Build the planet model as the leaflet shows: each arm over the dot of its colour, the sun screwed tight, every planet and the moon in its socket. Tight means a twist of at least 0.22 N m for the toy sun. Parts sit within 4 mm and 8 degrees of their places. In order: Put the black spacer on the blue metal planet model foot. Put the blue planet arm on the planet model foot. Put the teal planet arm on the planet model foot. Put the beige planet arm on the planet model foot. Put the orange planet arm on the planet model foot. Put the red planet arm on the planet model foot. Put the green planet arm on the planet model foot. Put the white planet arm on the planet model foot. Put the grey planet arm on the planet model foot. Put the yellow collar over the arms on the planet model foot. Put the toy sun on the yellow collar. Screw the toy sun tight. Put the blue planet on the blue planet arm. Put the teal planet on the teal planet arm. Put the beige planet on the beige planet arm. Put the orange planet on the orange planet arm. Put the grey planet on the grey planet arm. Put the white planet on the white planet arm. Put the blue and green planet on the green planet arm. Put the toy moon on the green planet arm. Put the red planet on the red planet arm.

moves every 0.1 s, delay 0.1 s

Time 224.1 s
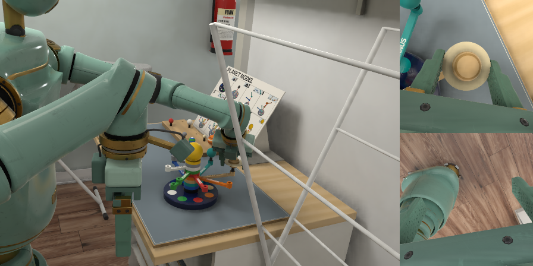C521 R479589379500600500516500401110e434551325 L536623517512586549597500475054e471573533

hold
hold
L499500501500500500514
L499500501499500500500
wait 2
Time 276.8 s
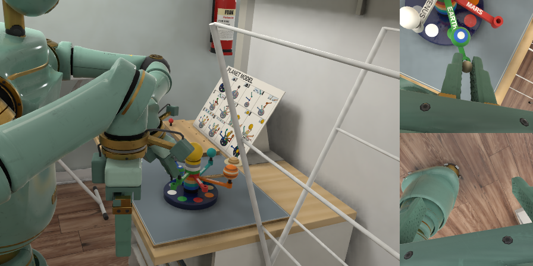C521 R479589379500600500516500401110e434551325 L494613477538587532564500423012e473560531

L502504501
L501504500
L500505500
L499505500
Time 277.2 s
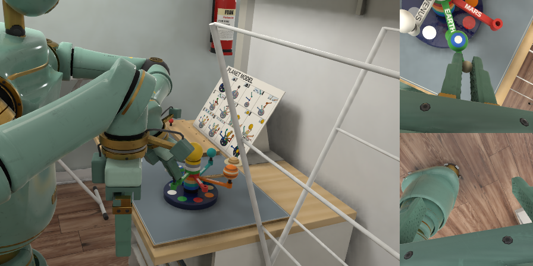C521 R479589379500600500516500401110e434551325 L496615477538587532564500423012e473563531

L499505500
L499505500
L499505500
L500505500
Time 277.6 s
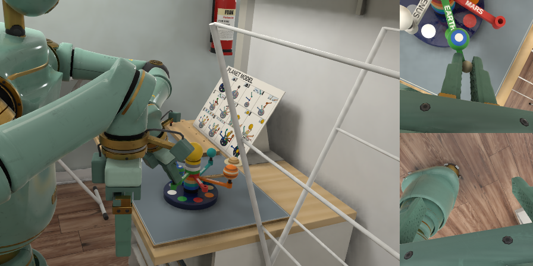C521 R479589379500600500516500401110e434551325 L495617477538587532564500423012e472565531

L500505500
hold
L500500500
hold
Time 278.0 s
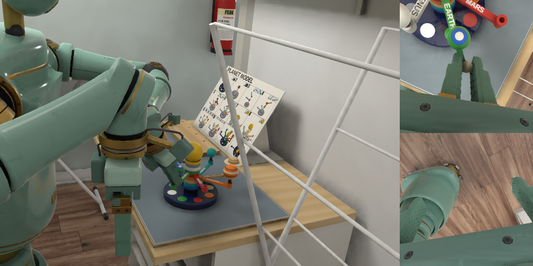C521 R479588379500600500516500401110e434551325 L495618477539586532564500423012e472566531

hold
hold
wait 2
L499500500500500500514
hold
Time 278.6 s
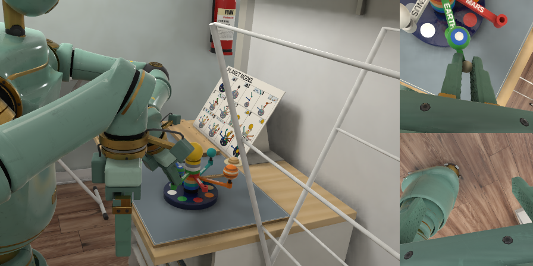C521 R479589379500600500516500401110e434551325 L495618477538587532564500423012e472566531

hold
L500499500
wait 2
L499489501
L499476502
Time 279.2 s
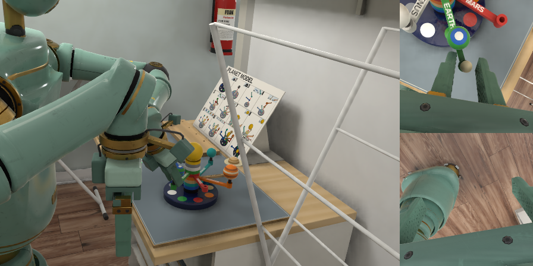C521 R479589379500600500516500401110e434551325 L495618477538587532564500423026e472566531

L499462506
L499455514
L497462531500501500500e492473531
L496476546500502500503e486489547
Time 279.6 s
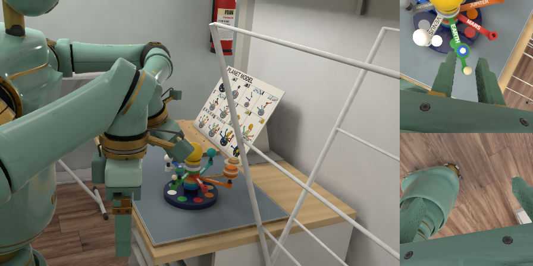C521 R479589379500600500516500401110e434551325 L495601482539586532563500423026e472552535

L495492556500502501500e480504555
L494505559501502501500e474517558
L494511559501502500500e468525556
L494512558500502500500
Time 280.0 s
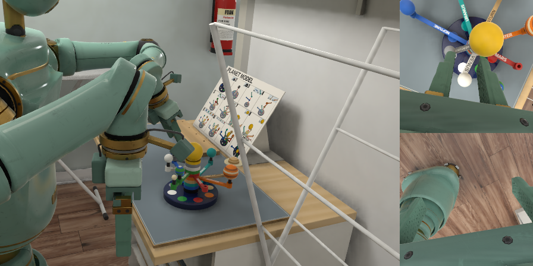C521 R479589379500600500516500401110e434551325 L493599506540587530560500420029e464553558

L494513558
L494513558501502500503
L495512559501502500500
L495512559500502500500
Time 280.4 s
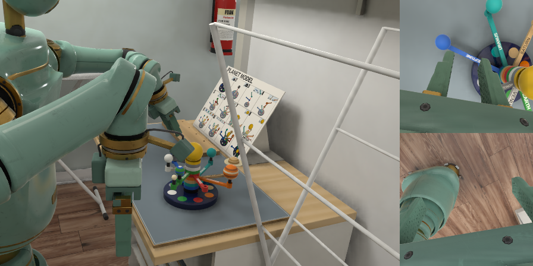C521 R479589379500600500516500401110e434551325 L491605531541587529558500418032e445565580

L494512559500502499500
L494511558501502499503
L494511558501502500500
L495511557500502500500
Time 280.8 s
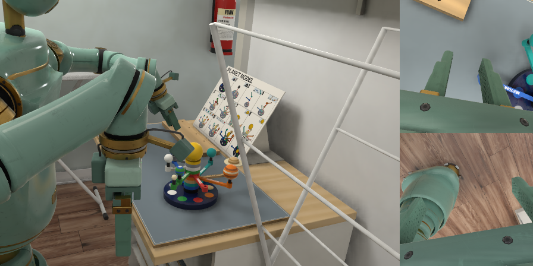C521 R479588379500600500516500401110e434551325 L488610557541587528556500417035e419568593

L495512558500503499500
L494512558
L494511557500502499500
L494511557500502500503
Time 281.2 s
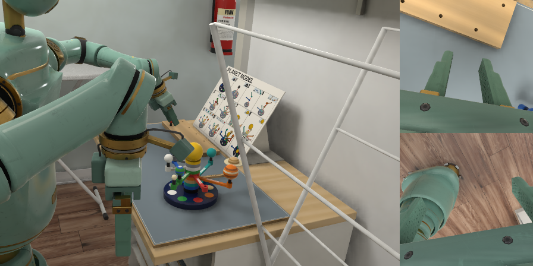C521 R479589379500600500516500401110e434551325 L486616583542587526553500415035e399561598

L494511558500502500500
L494512558500502500500
L494512557500502499500
L495512557500502499503
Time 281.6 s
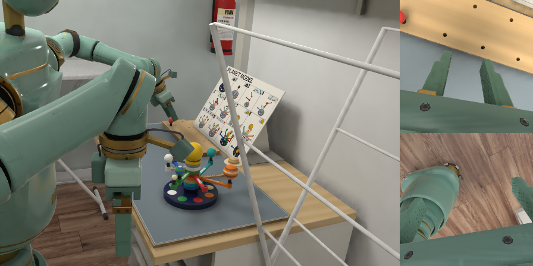C521 R479589379500600500516500401110e434551325 L484621609543587525550500413038e391556598

L495512555500502500500
L495511550500502500500
L496509538
L498507525
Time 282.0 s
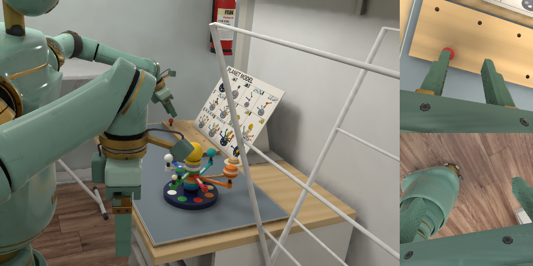C521 R479589379500600500516500401110e434551325 L482625633544587524547500412041e391557598

L499504512500500500500
hold
hold
hold
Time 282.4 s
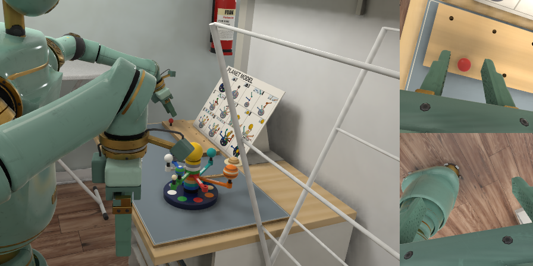C521 R479589379500600500516500401110e434551325 L481627637544587524546500411041e393559598

L501511500
L501521500499500500500
L500524500
L500520499
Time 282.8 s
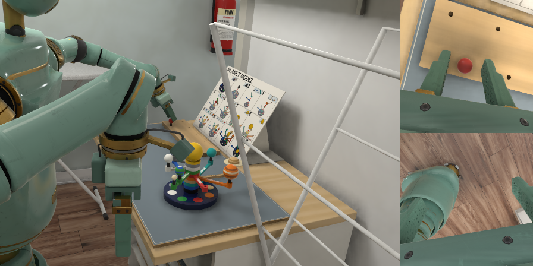C521 R479589379500600500516500401110e434551325 L482633637544587523547500411041e394561598

L500511499
hold
hold
hold
L499500501500500500488
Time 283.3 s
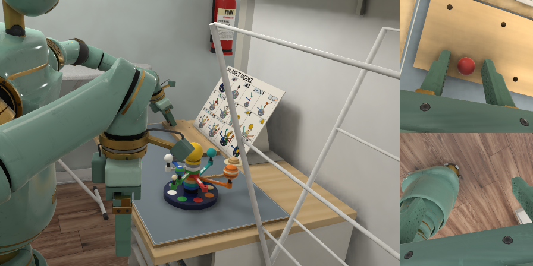C521 R479589379500600500516500401110e434551325 L482637637544587523547500411041e396563598

L499500501501500500460
hold
hold
hold
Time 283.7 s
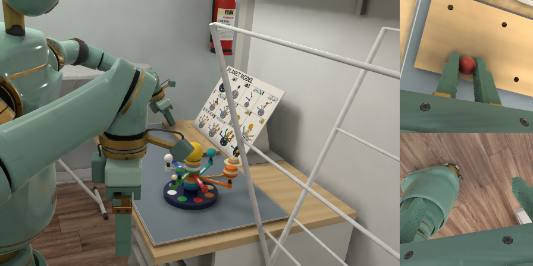C521 R479589379500600500516500401110e434551325 L482637637544587523546500411018e396563598

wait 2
L500494500
L500486500
L500476499
L501468495499501500500
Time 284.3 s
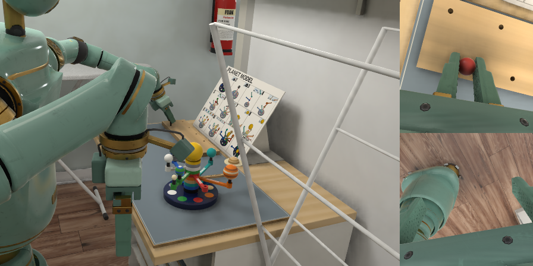C521 R479589379500600500516500401110e434551325 L482633637544587524547501411018e395562598

L504470479
L507477461
L510481449
L511483444
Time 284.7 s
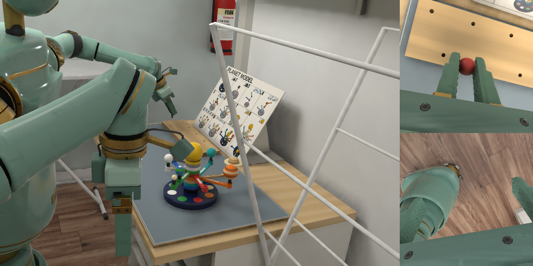C521 R479589379500600500516500401110e434551325 L484621626544587523546500411018e391557598

L511484442
L511484441
L512484442
L512485442
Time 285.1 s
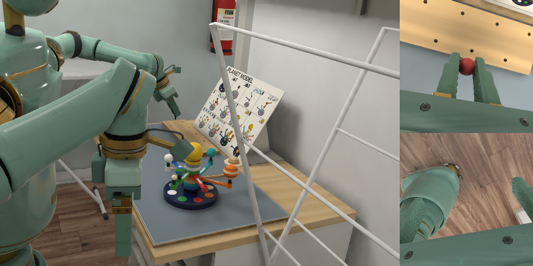C521 R479589379500600500516500401110e434551325 L488614601545586523546500411018e392557598

L512485441e527512499
L512484441
L511484442
L511484442
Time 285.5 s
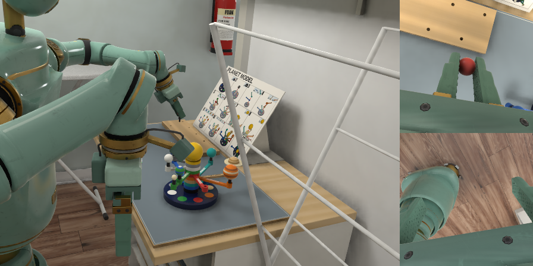C521 R479589379500600500516500401110e434551325 L493607575545586523546500411018e403562597

L511484442
L511484442500500501500
L511484442
L511484442
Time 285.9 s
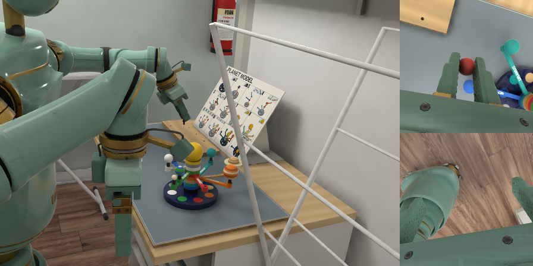C521 R479589379500600500516500401110e434551325 L498600549544587523546500411018e424567591

L511484442
L511484444
L511484444
L510484443
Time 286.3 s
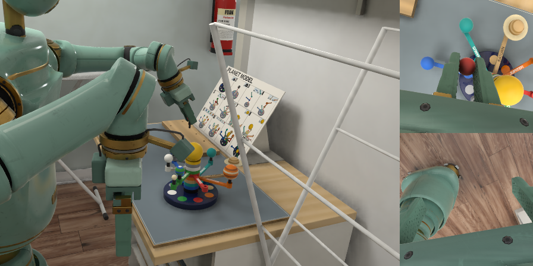C521 R479589379500600500516500401110e434551325 L503593524544587523546500411018e448562578

L510484443
L510484442
L511488442
L511497444e523495448
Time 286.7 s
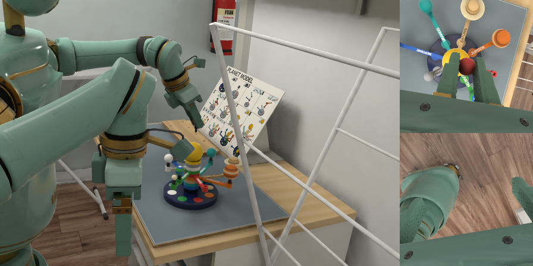C521 R479589379500600500516500401110e434551325 L508587498544587523546500411018e464551558

L508517453
L506538465
L503550481
L501552493
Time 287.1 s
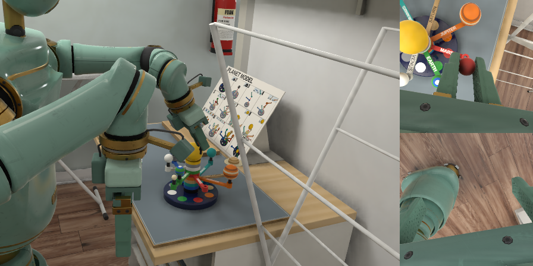C521 R479589379500600500516500401110e434551325 L512597480544587524546500411018e472554538

L499542499
L499529501e495527501
L499515501
hold
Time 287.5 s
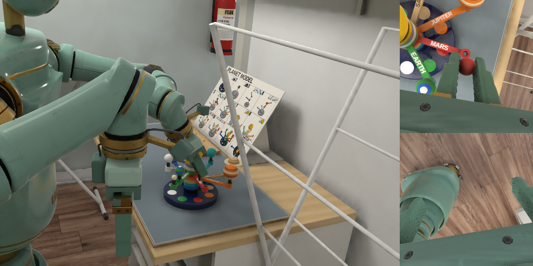C521 R479589379500600500516500401110e434551325 L512613479544587523546500411018e471569536

hold
hold
L501500501
L503501502
L504501503
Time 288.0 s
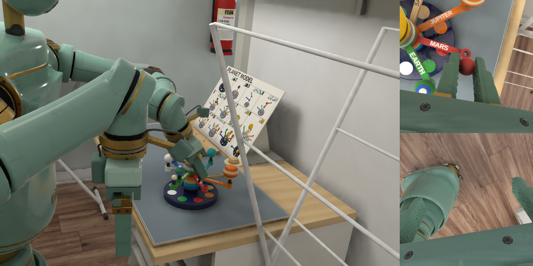C521 R479589379500600500516500401110e434551325 L512614479544587523546500411018e470570537

L504501503
L504501502
L505501502
L505501502
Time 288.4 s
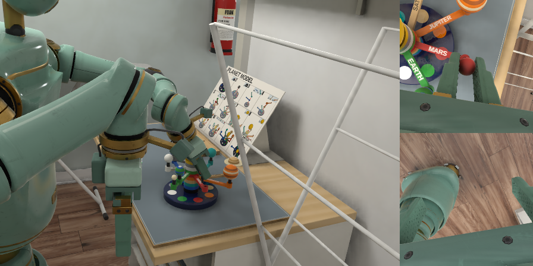C521 R479589379500600500516500401110e434551325 L514614480544587523546500411018e470571537

L504502502
L503503502
L502504502
L500504501
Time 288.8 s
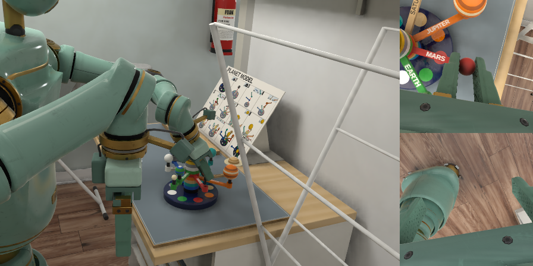C521 R479589379500600500516500401110e434551325 L516616481544587523546500411018e470572537

L499505500
L499506500
L500505500
L500505500
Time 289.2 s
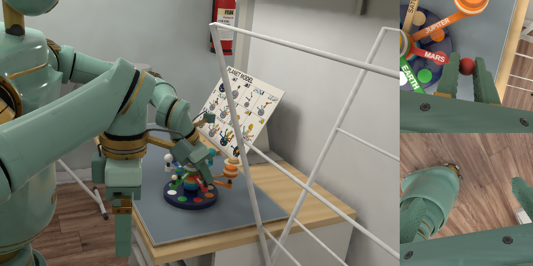C521 R479589379500600500516500401110e434551325 L516618481544587523546500411018e469574537

L500505500
L499505500
L499504501
L500503501
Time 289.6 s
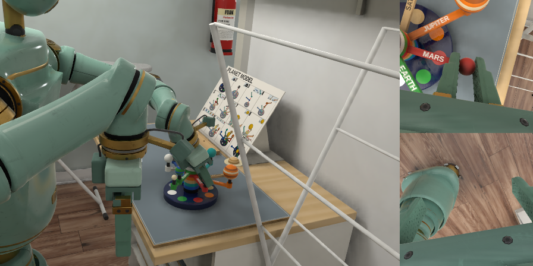C521 R479589379500600500516500401110e434551325 L516620481545587523546500411018e469575537

L500500500500500500500
hold
hold
hold
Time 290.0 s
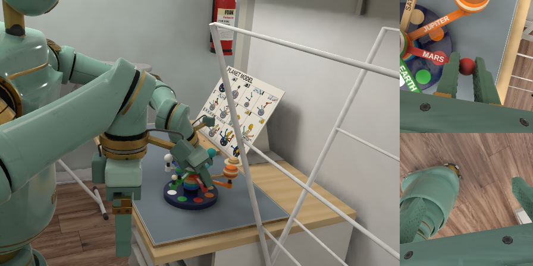C521 R479589379500600500516500401110e434551325 L516620481545586523546500411018e469575537

hold
hold
L499500501500500501515
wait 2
L500499500
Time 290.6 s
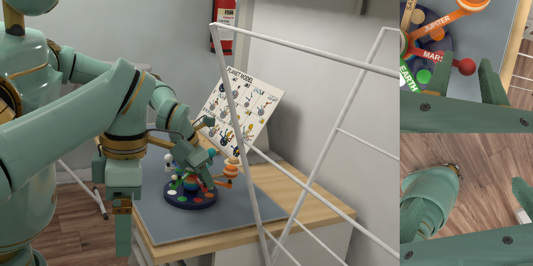C521 R479589379500600500516500401110e434551325 L516620481544587523546500411033e469575537

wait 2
L500490500
L498480500500500500513
L490474499
L480470497501500500528
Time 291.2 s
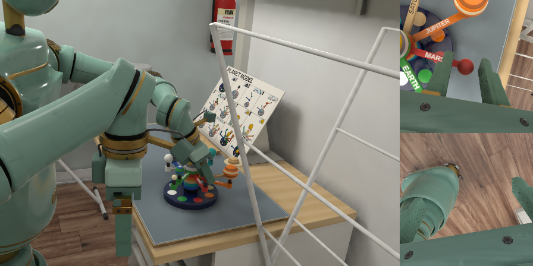C521 R479589379500600500516500401110e434551325 L516616481544587523546500411042e470572537

L470466495
L463464494500500500521
L462465495
L465468496501499501509
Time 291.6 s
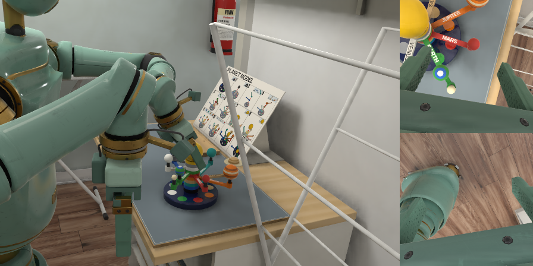C521 R479589379500600500516500401110e434551325 L504601479545586523546499411091e472557538

L473476497
L482484497
L490492499
L497497500500500501500
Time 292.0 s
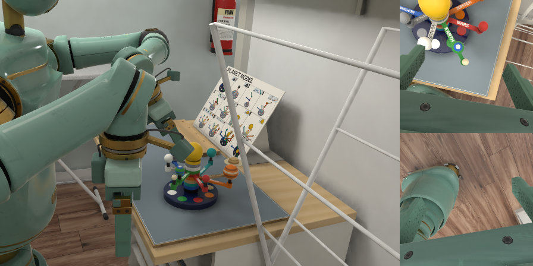C521 R479589379500600500516500401110e434551325 L492591478545586523546500411100e471541537

hold
L499500500
L499500500
hold
